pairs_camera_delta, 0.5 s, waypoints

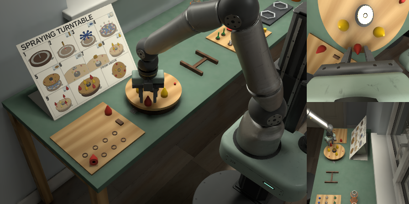R -19 -11 1320, -1 72 69, 100 -1 2, 38. Camera 978, 1 -72 -69

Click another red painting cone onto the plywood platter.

position x=-90 y=-44 z=-42 rotation rx=+0.2 ry=+0.0 rz=+0.0 grip=+6
